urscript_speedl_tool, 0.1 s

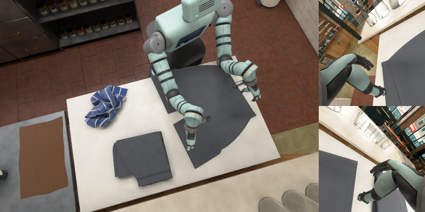R 123 955 93, 0 100 1, -12 1 -99, 60, tips 13 3 104, 18 76 105, 4 76 105. L 450 956 336, -1 100 1, -81 -1 59, 60, tips 13 -3 105, 17 -75 105, 3 -76 105. Base. Camera 1943, -4 96 28, 100 4 0

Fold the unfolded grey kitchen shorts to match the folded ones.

speedl(in_tool([0.037, 0.048, 0.064, 0.00, 0.00, 0.00]), a=5) # right
rq_move(65) # right
set_thumb([0.000, 0.000, 0.000]) # right
set_index([0.000, 0.000, 0.000]) # right
set_middle([0.000, 0.000, 0.000]) # right
speedl(in_tool([0.016, -0.038, 0.051, 0.00, 0.00, 0.00]), a=5) # left
rq_move(64) # left
set_thumb([0.000, 0.000, 0.000]) # left
set_index([0.000, 0.000, 0.000]) # left
set_middle([0.000, 0.000, 0.000]) # left
set_base([0.000, 0.000, 0.00])
